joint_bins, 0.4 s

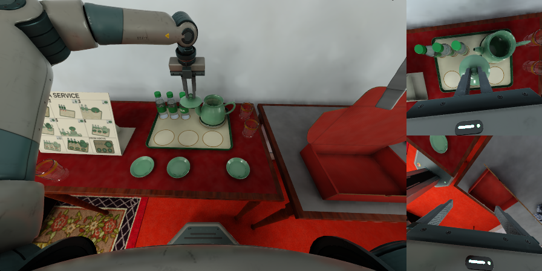R joints 155 61 -131 106 -57 116 7, 413 -465 407, -24 -14 -96, 50 -87 0, 128. L joints 110 19 -105 89 -82 78 68, 682 57 228, 20 0 -98, 0 -100 0, 22. Torso joints 650. Base. Head 0 50. Camera 132 -2 591, 64 0 -77, 0 -100 0

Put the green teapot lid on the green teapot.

128 128 128 128 128 128 128 255 119 81 132 52 136 135 100 0 128 128 128 128 128 128
